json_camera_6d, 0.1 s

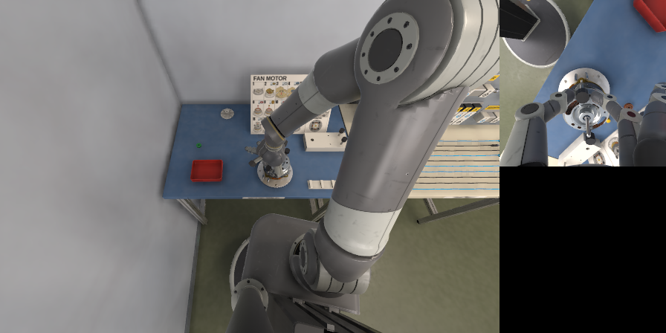R 82 2 831, -1 44 90, -55 -75 36, 29, tips 0 -27 176, 30 123 159, 0 25 178, -30 119 162. Base. Camera 873, 0 -47 -88
{"arm": {"position": [0.082, 0.002, 0.831], "rotation": [-0.835, 0.492, -0.247, -0.550, -0.751, 0.364], "gripper": 0.029, "thumb": [0.000, -0.027, 0.176], "index": [0.030, 0.123, 0.159], "middle": [0.000, 0.025, 0.178], "ring": [-0.030, 0.119, 0.162]}, "base": [0.000, 0.000, 0.000]}

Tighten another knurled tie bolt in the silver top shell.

{"arm": {"position": [0.079, 0.002, 0.832], "rotation": [-0.562, 0.732, -0.386, -0.822, -0.445, 0.355], "gripper": 0.029, "thumb": [0.000, -0.028, 0.177], "index": [0.030, 0.125, 0.156], "middle": [0.000, 0.025, 0.178], "ring": [-0.030, 0.122, 0.159]}, "base": [0.000, 0.000, 0.000]}
